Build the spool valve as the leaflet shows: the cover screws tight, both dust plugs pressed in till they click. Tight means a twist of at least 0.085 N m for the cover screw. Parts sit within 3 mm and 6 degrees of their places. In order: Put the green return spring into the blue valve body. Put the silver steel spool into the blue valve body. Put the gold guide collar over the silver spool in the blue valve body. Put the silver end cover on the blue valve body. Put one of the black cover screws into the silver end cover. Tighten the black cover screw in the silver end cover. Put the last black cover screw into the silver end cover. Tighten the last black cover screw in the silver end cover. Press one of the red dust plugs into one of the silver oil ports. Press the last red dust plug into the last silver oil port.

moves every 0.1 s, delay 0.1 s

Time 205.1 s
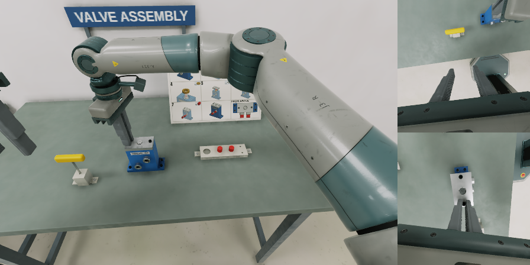C544 R443609352501600500464500407009e527537340 L410569308500600500600500508049e343531267

R499498498501567501500
R499498498500567501500
R499498498500567501500
R499498498500568501500
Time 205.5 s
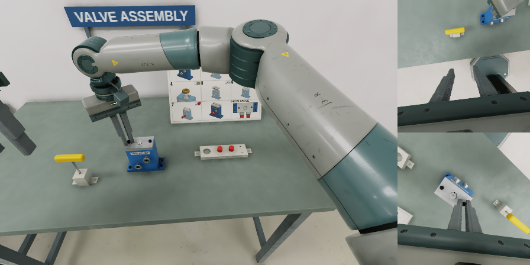C544 R443609352501600500408501461009e527534340 L410569308500600500600500508049e343531267

R499498498501568501500e497488496
R500498498501567501500
R500498498501567501500
R500498498500567501500
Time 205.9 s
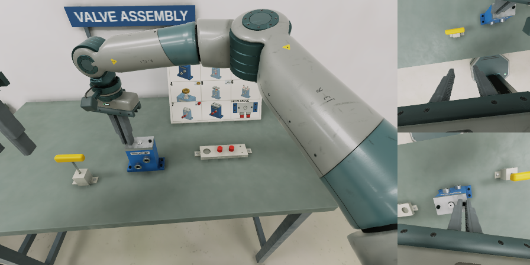C544 R443609352500600501408500540009e526530339 L410569308500600500600500508049e343531267

R500498498500567501500
R500498498500567501500
R500498498500564501500
R500498498500545501500
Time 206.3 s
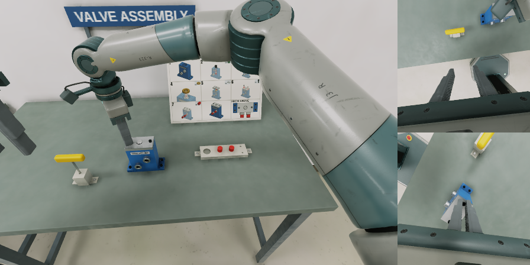C544 R443609352500600501465500594009e526525337 L410569308500600500600500508049e343531267

hold
hold
R500498498500502500500
hold
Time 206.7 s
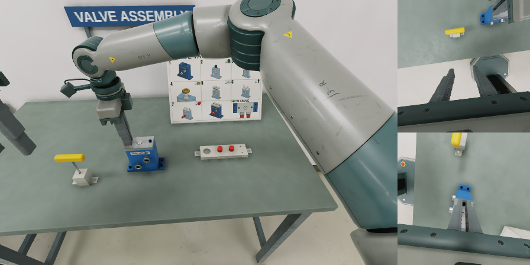C544 R443609352500600501484499599009e525524337 L410569308500600500600500508049e343531267

hold
R500498498500500501514
R500498498500500501509
hold
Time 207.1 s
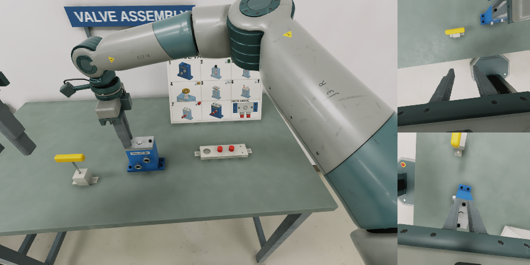C544 R443608352500600501485499599021e525524337 L410569308500600500600500508049e343531267

hold
R502499500500496500500
R501499500500477500500
R501499499500456500500
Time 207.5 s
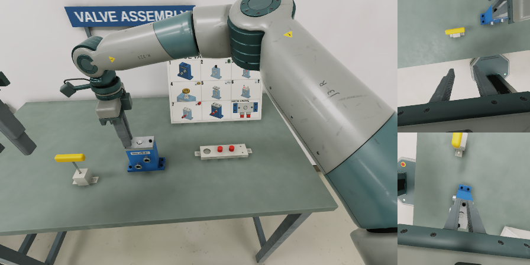C544 R443608352500600501477499597018e525524337 L410569308500600500600500508049e343531267

R501499499500440500500
R502499499500435500500
R501499499500434500500
R501499499500434500500
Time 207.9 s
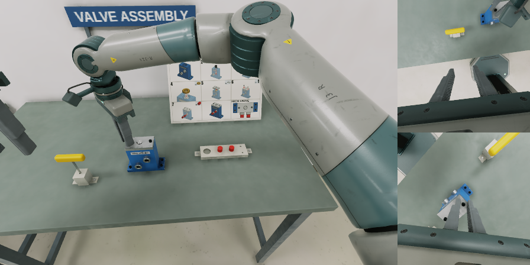C544 R443608352500600500417500556018e527529339 L410569308500600500600500508049e343531267

R501499499501433500500
R501499499501433500500
R501499499501433500500
R501499499500433499500
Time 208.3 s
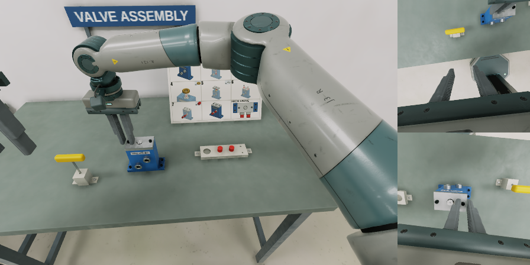C544 R443608352500600501402500479018e527533340 L410569308500600500600500508049e343531267

R501499499500433500500
R501499499500433500500
R501499498500434500500
R502499499500434500500
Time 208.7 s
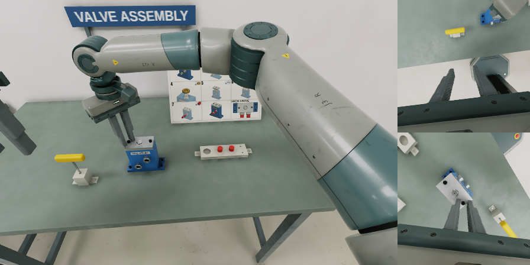C544 R443608352500600500447500415018e527536340 L410569308500600500600500508049e343531267

R502499499500434500500
R501499499500433500500
R501500499500433500500
R501499499500433500500
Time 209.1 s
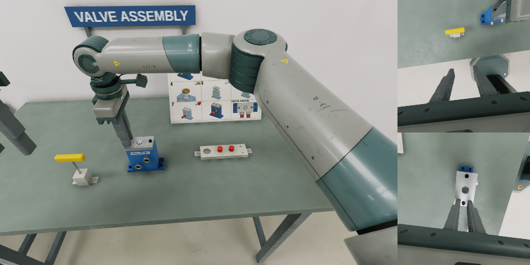C544 R443608352500600500525500403018e528539341 L410569308500600500600500508049e343531267

R501499499500433500500
R501499499501433500500
R501499499501433500500
R501499499500434500500
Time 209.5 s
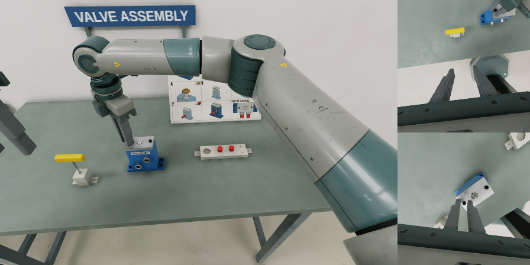C544 R443608352500600500587501451018e528541341 L410569308500600500600500508049e343531267

R502499499500434499500
R502499499500434499500
R501499499501433500500
R501499499500437500500
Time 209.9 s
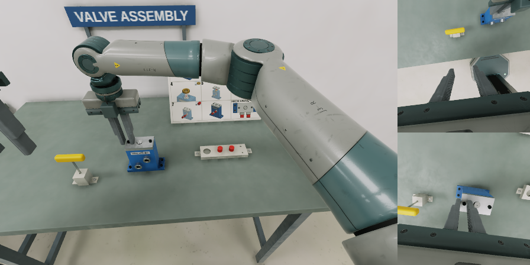C544 R443608352500600500596500528018e528543341 L410569308500600500600500508049e343531267

R501499499500455500500
hold
hold
hold
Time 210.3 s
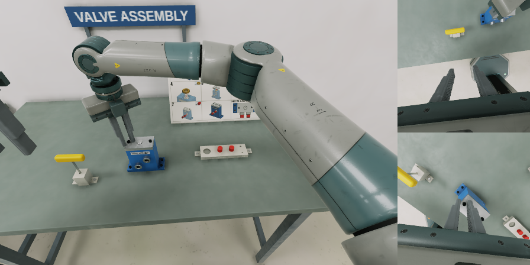C544 R443608352500600500578500563018e527544342 L410569308500600500600500508049e343531267

hold
R501499499500500500483
hold
hold
hold
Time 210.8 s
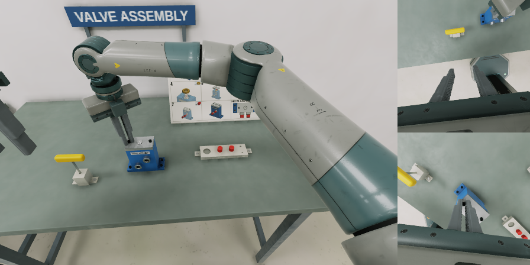C544 R443608352500600500578500563009e527544341 L410569308500600500600500508049e343531267

R500499498500504501500
R500499498500522501500
R500499498500544501500
R500499498500559501500
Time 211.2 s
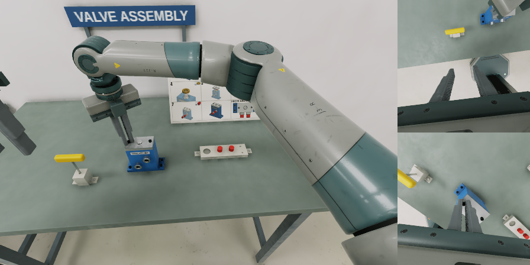C544 R443608352500600500585500552008e527544341 L410569308500600500600500508049e343531267

R500499498500565501500e498494499
R500499498500567501500
R500499498500568501500
R500499498500567501500
